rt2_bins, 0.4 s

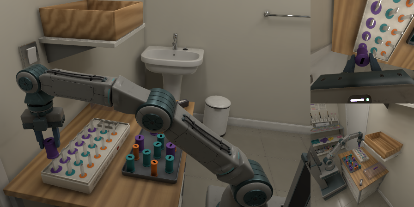R 693 59 973, 0 0 -100, -94 -34 0, 37. Base. Camera 234 599 1450, 18 -87 -46, -98 -21 1

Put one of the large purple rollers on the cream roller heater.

0 126 130 125 128 128 128 183 128 128 128
